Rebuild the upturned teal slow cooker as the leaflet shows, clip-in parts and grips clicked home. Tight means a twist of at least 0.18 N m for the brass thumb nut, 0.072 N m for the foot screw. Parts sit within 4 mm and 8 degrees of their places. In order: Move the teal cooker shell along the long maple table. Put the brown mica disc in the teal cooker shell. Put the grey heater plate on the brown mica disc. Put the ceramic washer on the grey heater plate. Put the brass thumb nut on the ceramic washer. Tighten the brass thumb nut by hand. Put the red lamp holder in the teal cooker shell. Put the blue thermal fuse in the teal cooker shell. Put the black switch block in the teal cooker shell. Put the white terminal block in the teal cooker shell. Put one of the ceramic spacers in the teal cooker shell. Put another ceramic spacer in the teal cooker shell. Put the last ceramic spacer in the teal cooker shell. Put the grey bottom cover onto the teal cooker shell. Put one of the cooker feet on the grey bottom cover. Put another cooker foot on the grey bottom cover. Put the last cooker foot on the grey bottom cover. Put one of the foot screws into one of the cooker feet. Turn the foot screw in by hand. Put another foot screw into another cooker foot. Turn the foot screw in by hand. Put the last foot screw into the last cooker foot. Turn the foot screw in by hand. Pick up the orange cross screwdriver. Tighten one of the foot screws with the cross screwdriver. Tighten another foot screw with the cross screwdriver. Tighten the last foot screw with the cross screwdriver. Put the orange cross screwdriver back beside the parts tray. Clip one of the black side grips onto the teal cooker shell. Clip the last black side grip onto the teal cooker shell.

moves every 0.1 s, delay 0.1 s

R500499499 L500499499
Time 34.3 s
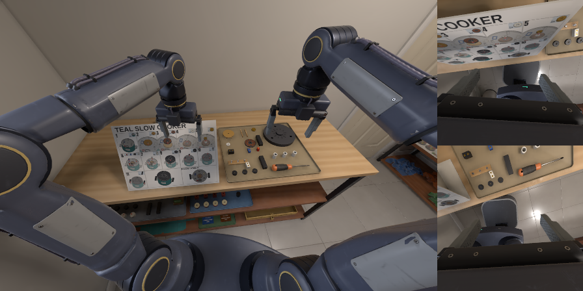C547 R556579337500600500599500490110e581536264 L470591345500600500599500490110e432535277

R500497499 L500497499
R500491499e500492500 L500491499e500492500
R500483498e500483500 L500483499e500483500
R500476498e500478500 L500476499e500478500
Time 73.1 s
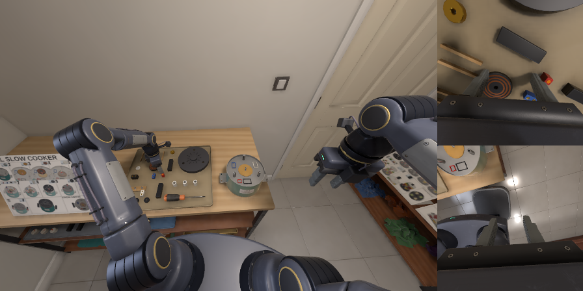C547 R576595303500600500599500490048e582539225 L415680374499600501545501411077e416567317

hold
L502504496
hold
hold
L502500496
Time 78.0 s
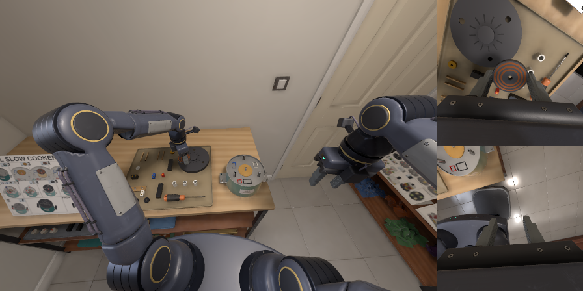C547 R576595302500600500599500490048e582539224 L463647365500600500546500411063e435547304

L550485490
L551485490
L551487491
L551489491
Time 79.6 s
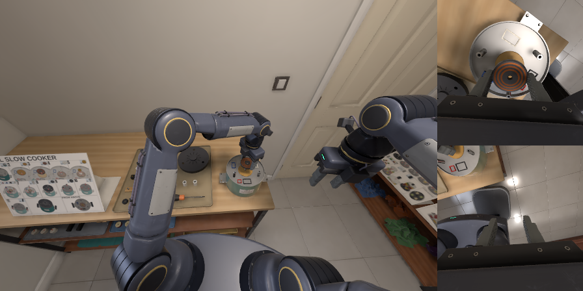C547 R576595302500600500599500490048e582539224 L536641353500600500547500412063e474554314

hold
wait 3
L497499499
hold
L498499499500499500500
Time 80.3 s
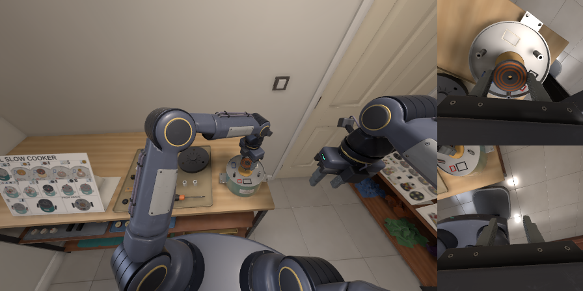C547 R576595302500600500599500490048e582539224 L535642353500600500547500412063e474554314

hold
hold
L499504499
L499508499
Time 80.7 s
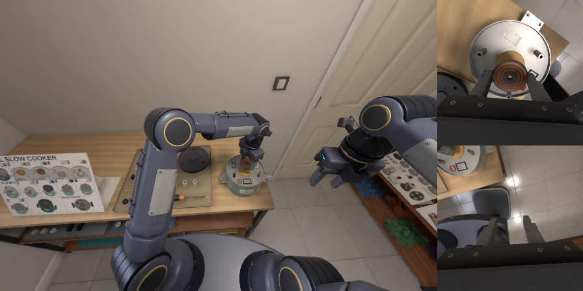C547 R576595302500600500599500490048e582539224 L535642353500600500548500412063e474554314

L498513500
L499514500
L499512499
L499508499
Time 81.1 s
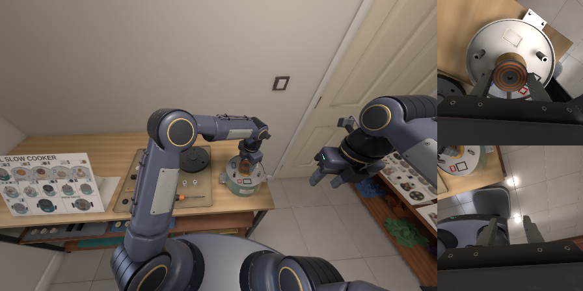C547 R576595302500600500599500490048e582539224 L535647353499600500548500412063e475555315

L499505499
L499504499
hold
hold
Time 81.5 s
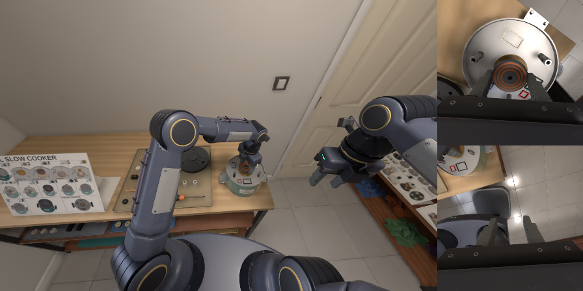C547 R576595302500600500599500490048e582539224 L535650353500600500548500412063e476556316

hold
L499504499
L499509499
L499510499
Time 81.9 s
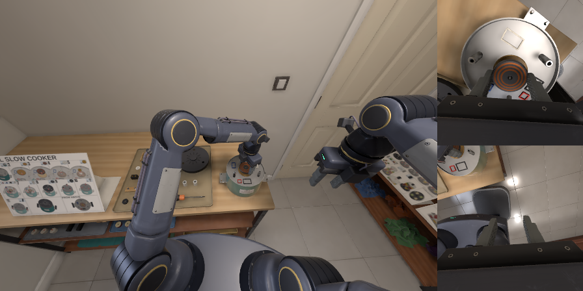C547 R576595302500600500599500490048e582539224 L535652353500600500548500412063e476557316

L499508499
hold
hold
L499499500501500500500
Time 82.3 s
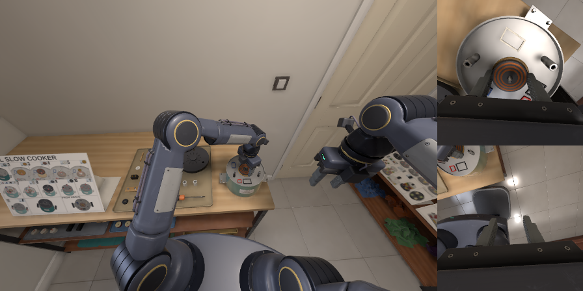C547 R576595302500600500599500490048e582539224 L535655353500600500548500412063e477558317

hold
L498500499500500500512
hold
hold
hold
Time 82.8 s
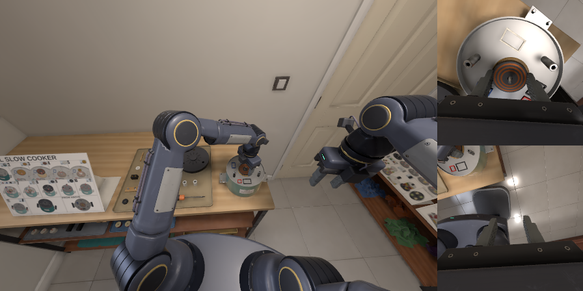C547 R576595302500600500599500490048e582539224 L535655353500600500548500412061e477558317

hold
hold
L499498499
L499493499
L498485500
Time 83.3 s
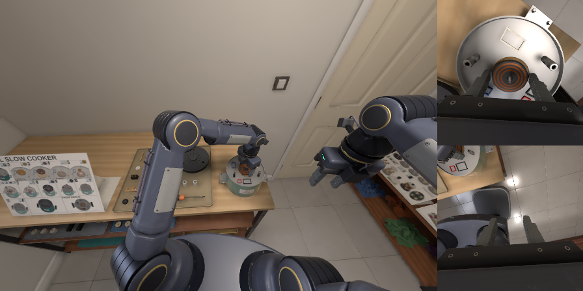C547 R576595302500600500599500490048e582539224 L535655353500600500548500412071e477558317

L493472500500499500500
L486463501500498500466
L471465503500496500500
L457474505500493500500
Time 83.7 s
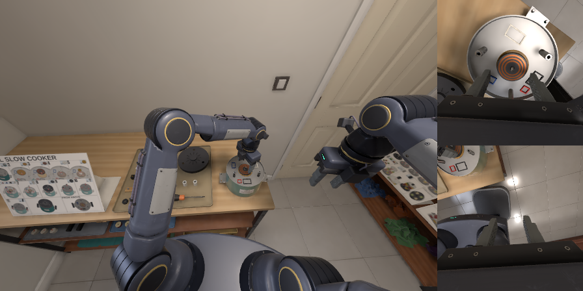C547 R576595302500600500599500490048e582539224 L532644354500600500549500413071e472554314

L448487506500491500500
L446497506500491500500
L444502506500491500500
L445504506500492500500
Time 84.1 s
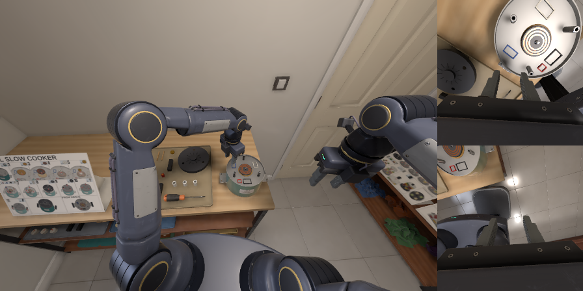C547 R576595302500600500599500490048e582539224 L512638356500600500559500419037e458547309

L445506506500491500500
L445507506500491500500
L446507506500491500500
L447508506500491500500
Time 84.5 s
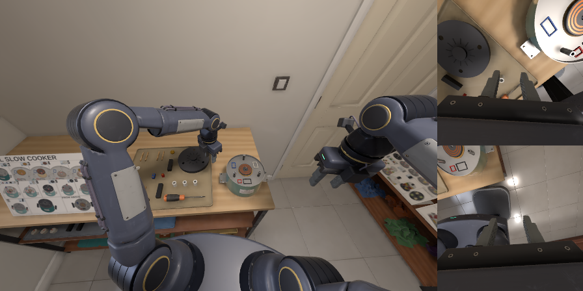C547 R576595302500600500599500490048e582539224 L489640359500600500569500428037e446544305

L446510506500491501500
L446510506500491501500
L445511507500491500500
L446511506500491500500
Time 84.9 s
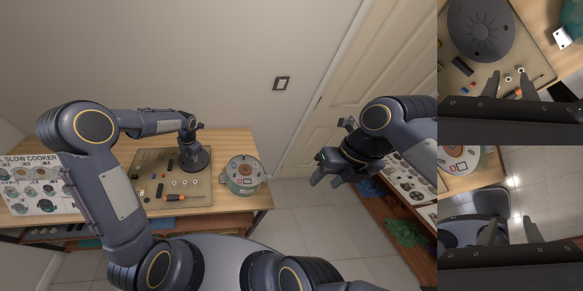C547 R576595302500600500599500490048e582539224 L466644362500600500578500437037e438544302

L447511506500491500500
L448511506500491500500
L447511506500491501500
L447511506500492501500
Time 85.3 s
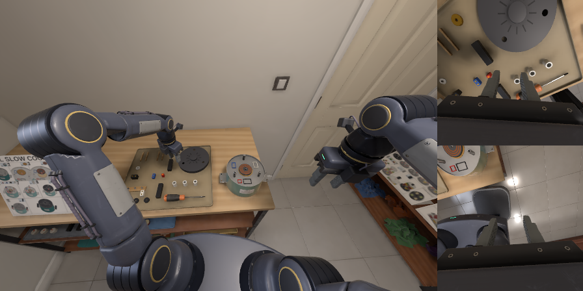C547 R576595302500600500599500490048e582539224 L441650365500600500586499450037e429547302

L446511506501491500500
L446511506501491500500
L448511506500491500500
L448511506500491500500
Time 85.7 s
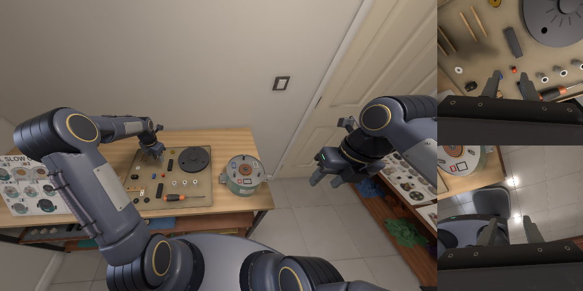C547 R576595302500600500599500490048e583539224 L420654368500600500592500460037e424550304

L447511506500491501500
L448511506500492501500
L450515506501492500500
L455519505501492500500
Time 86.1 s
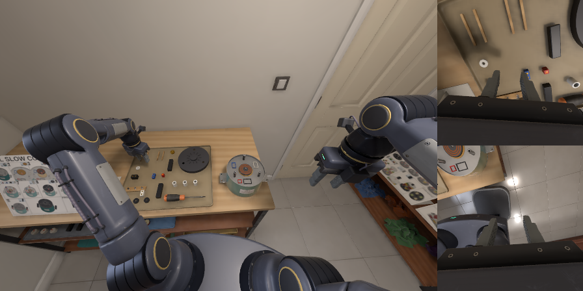C547 R576595302500600500599500490048e583539224 L398660371500600499596500472037e417558308

L467525503500494500500
L481528502500497501500
L492524500
L498517499
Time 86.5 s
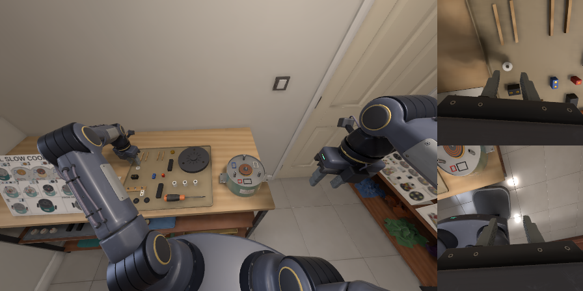C547 R576595302500600500599500490048e583539224 L384670372500600499598499481037e411568313

L500509499
hold
hold
hold
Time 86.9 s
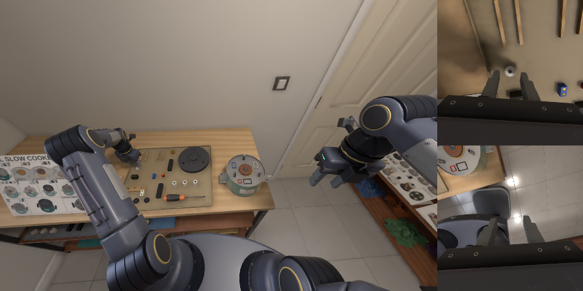C547 R576595302500600500599500490048e583539224 L383675372500600500598500481037e410570315

hold
hold
L502498499
L503498499
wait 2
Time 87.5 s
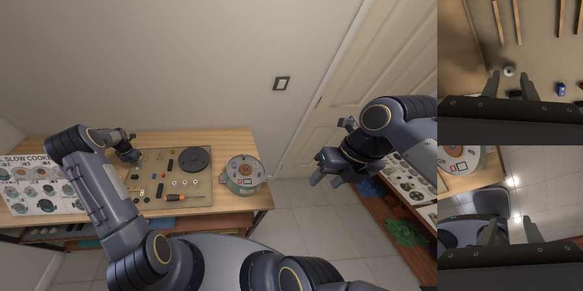C547 R576595302500600500599500490048e583539224 L383675372500600500598500481037e410570315

hold
L499503499
L498508498
L498512498
L500513499
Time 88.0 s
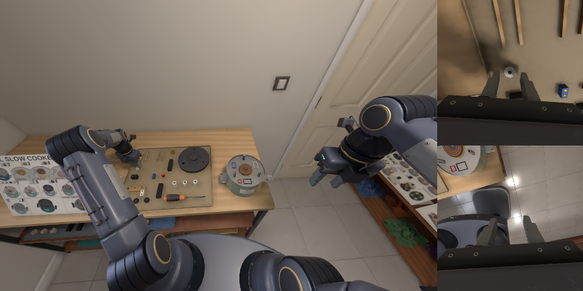C547 R576595302500600500599500490048e583539224 L383677372500600500598500481037e410571315

L501510499
L501505499
L500502499
hold
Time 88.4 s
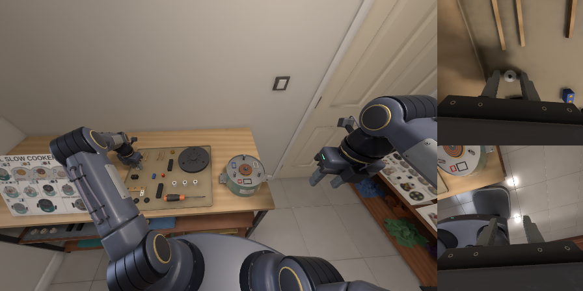C547 R576595302500600500599500490048e583539224 L383681372500600500598500481037e409573316

hold
L501499499500499500475
hold
L501499499500500500500
hold
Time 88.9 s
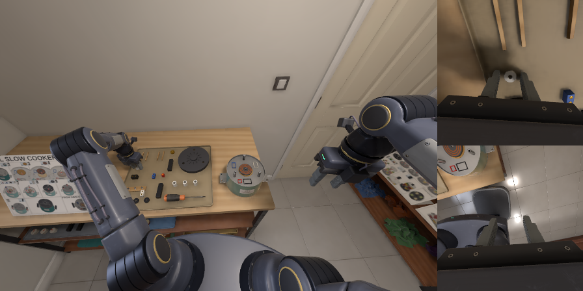C547 R576595302500600500599500490048e583539224 L383681372500600500598500482037e409574317

hold
hold
hold
hold
L500493499
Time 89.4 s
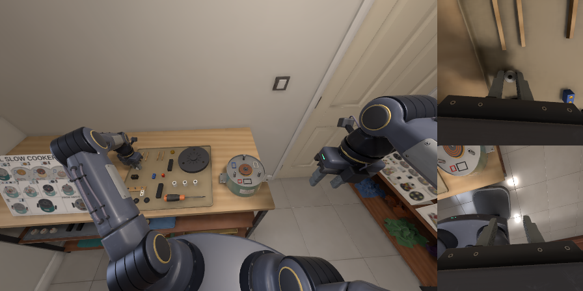C547 R576595302500600500599500490048e583539224 L383681372500600500598500481022e409574317

L501485499
L506472498
L512463497
L523459496
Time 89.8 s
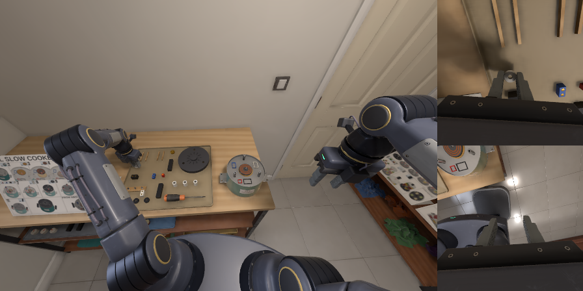C547 R576595302500600500599500490048e583539224 L385671372500600500598500481022e411567313

L534463495
L543472494
L548480493
L551485492
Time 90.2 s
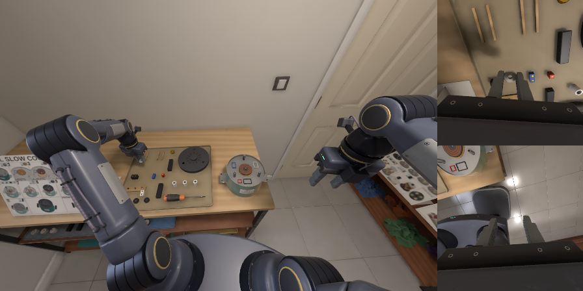C547 R576595302500600500599500490048e583539224 L399659370500600500598500481022e417558309

L551486492
L552486492500499499500
L552486493
L551486492
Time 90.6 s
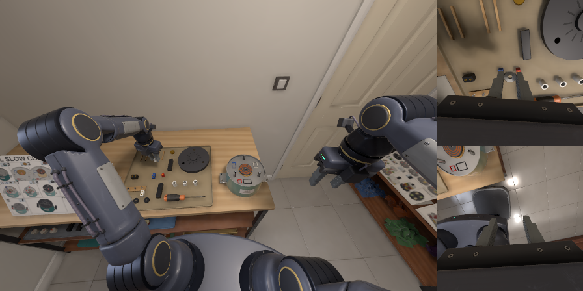C547 R576595302500600500599500490048e583539224 L421654367500600500598500482022e425550304

L551486492
L551486492
L552486493
L551486493500499500500
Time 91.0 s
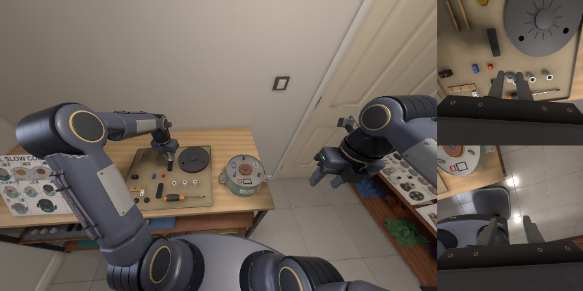C547 R576595302500600500599500490048e582539224 L443648365500600500598500482022e432545301

L551486492
L552486492
L552487492
L552487492
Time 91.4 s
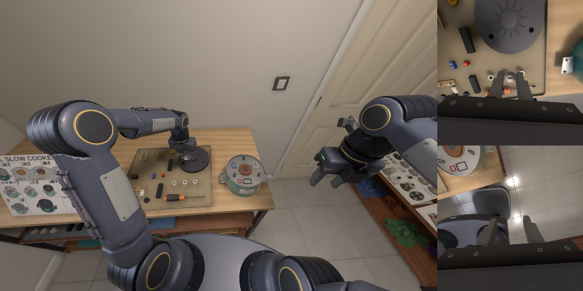C547 R576595302500600500599500490048e582539224 L465642362500600500599500483022e439543300

L551488493
L552489493
L552491492
L552492492
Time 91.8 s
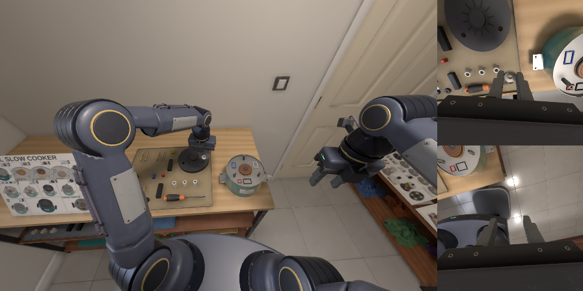C547 R576595302500600500599500490048e582539224 L487638359500600500599500483022e448542301

L552494492500499500500
L552496492e526506509
L552498492
L553499492
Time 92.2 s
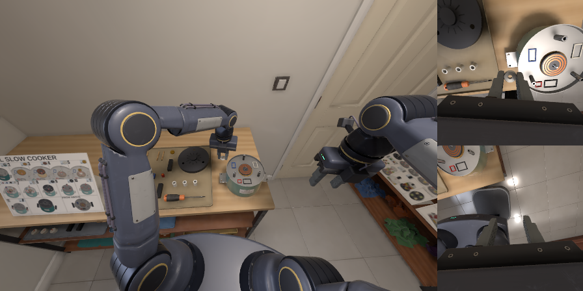C547 R576595302500600500599500490048e582539224 L509636356499600500599501484022e459544304

L552499492
L548500493
L542503493
L526508495
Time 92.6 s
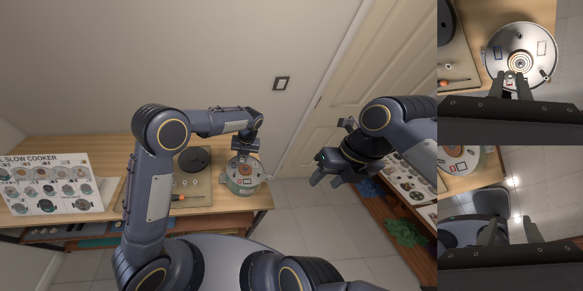C547 R576595302500600500599500490048e582539224 L531636354499600500599501484022e473548307

L510510498
L501507500
hold
hold
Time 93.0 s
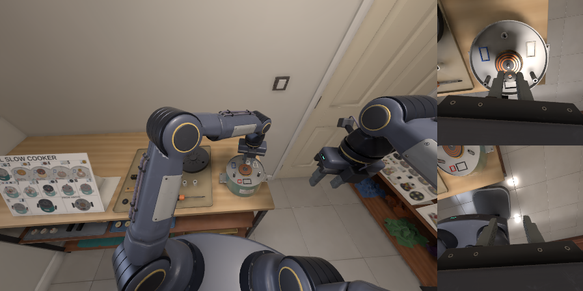C547 R576595302500600500599500490048e582539224 L536639353500600500599500484022e479551309

hold
hold
hold
L497499499
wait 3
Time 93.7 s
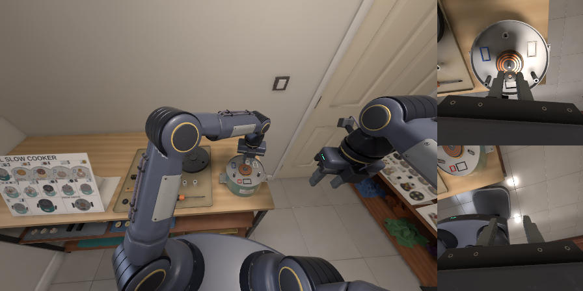C547 R576595302500600500599500490048e582539224 L535639353500600500599500484022e478551308

L499505499
L499511499
L498517499
L498520499
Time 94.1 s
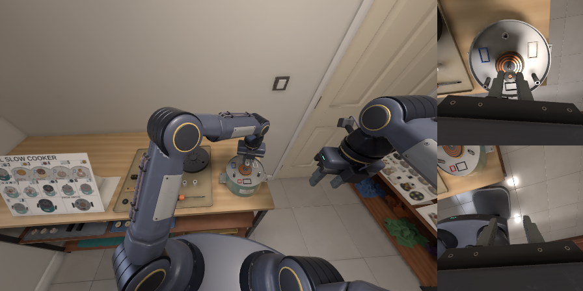C547 R576595302500600500599500490048e582539224 L535642353500600500599500484022e479551309

L498517499
L498512500501500499500
L499507500
L499505499
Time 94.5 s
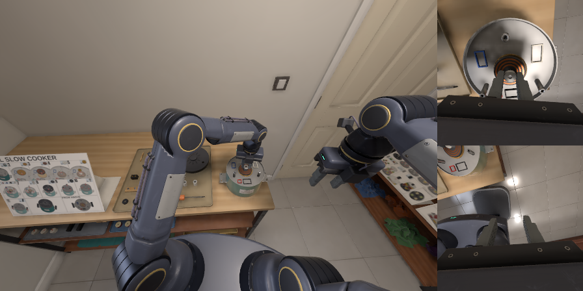C547 R576595302500600500599500490048e582539224 L535649353500600500599500484022e480553311

hold
hold
hold
L499502499
L499505499
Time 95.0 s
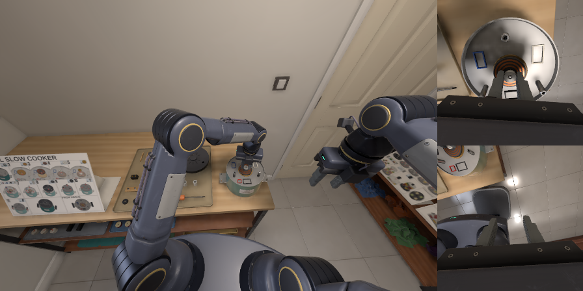C547 R576595302500600500599500490048e582539224 L535650353500600501599500484022e480554311

L499506499
L499504499
L499502499
hold
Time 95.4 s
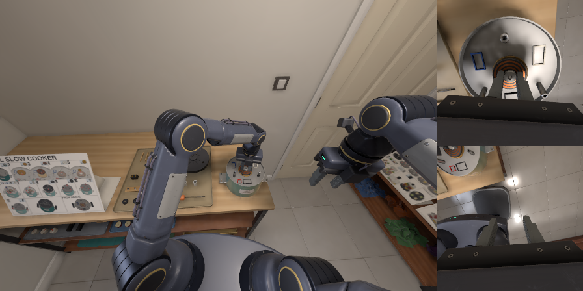C547 R576595302500600500599500490048e582539224 L535653353500600500599500484022e481554312

hold
L499500499500500500510
L499500499500500500507
hold
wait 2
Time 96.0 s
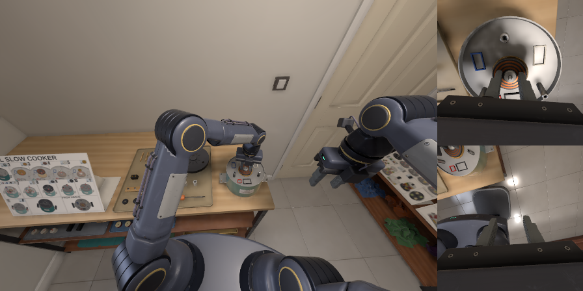C547 R576595302500600500599500490048e582539224 L535653353500600500599500484032e481555312

hold
L499495499
L498489499
L495478501
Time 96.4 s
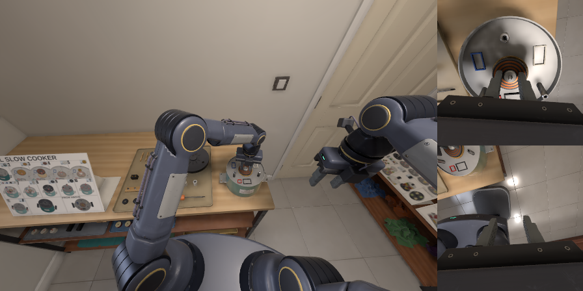C547 R576595302500600500599500490048e582539224 L535652353500600500599500484029e481554312

L489467504500499500500
L477465510500498500512
L462474516500498500500
L452486521499498500500
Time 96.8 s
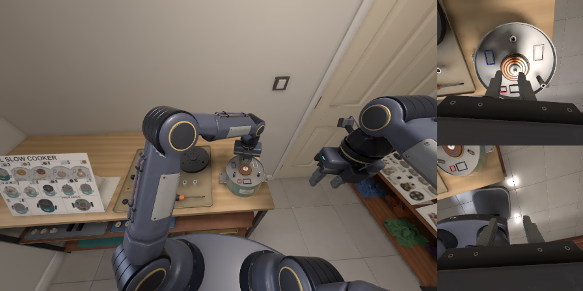C547 R576595302500600500599500490048e582539224 L528640356500600501599500486029e472549309

L448496523499497500500
L449503522500497500500
L449506522500497501500
L450507522500497501500
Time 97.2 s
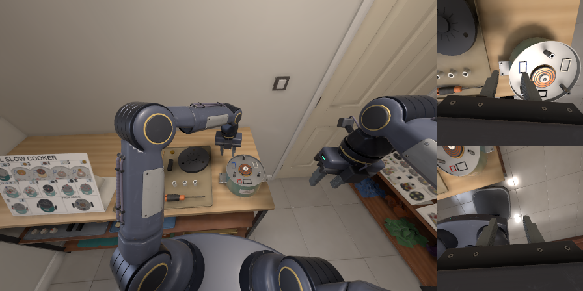C547 R576595302500600500599500490048e582539224 L509638365500600500599500489041e463548310

L449509523500496500500
L449511522501497500500
L449512522501497500500
L450514522500497500500
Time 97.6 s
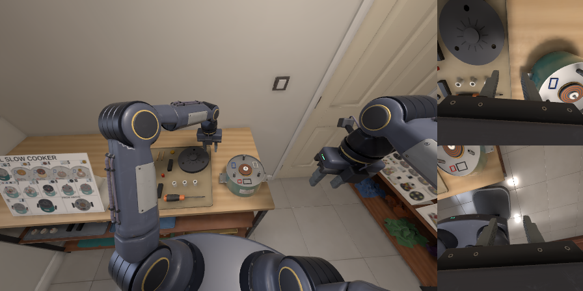C547 R576595302500600500599500490048e582539224 L488642374500600500600500494041e454550312

L452515522500497500500
L452516521500497500500
L452516521500497500500
L450516522501497500500
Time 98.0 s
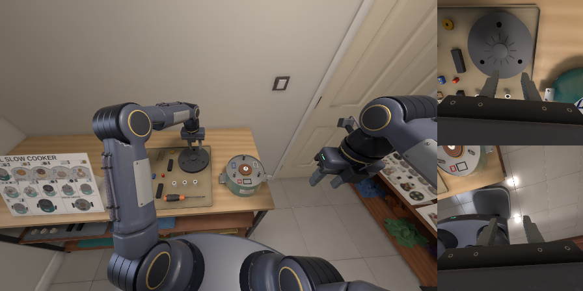C547 R576595302500600500599500490048e582539224 L465650385500600499600500499041e445556319

L452516522501497500500
L450516522500497501500
L451516521500497501500
L455518520501497500500
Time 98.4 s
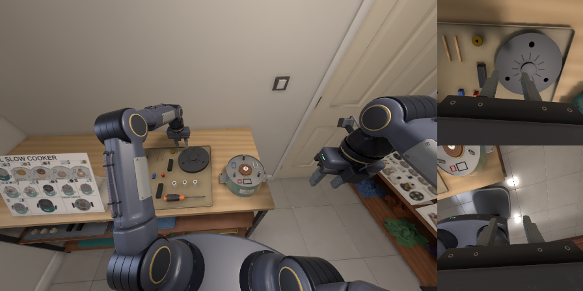C547 R576595302500600500599500490048e582539224 L444657395500600499600500503041e438565325

L459523518501497500500
L469528514
L480531508
L490528504501499500500
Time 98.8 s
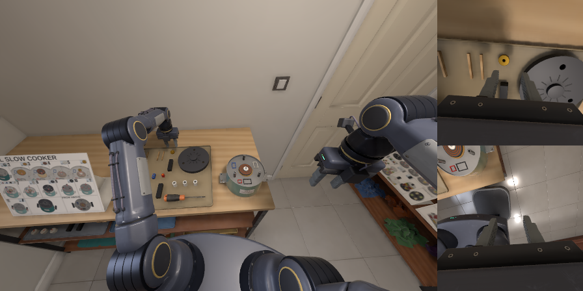C547 R576595302500600500599500490048e583539224 L430666401500600500600500506041e433575330

L496522501
L499513500
hold
hold
